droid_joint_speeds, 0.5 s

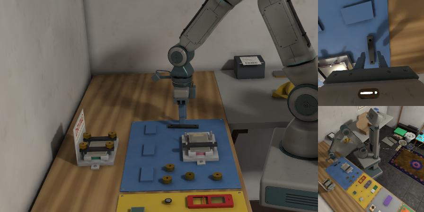R joints 10 19 3 122 -2 38 -17, 465 -52 840, 0 0 -100, 20 -98 0, 34. Torso joints 416. Camera 40 1336 1484, 32 -87 -38, -94 -33 -5

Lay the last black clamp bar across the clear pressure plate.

[0.00, 0.08, 0.00, 0.02, -0.01, -0.10, 0.01, 0.69, 0.000]
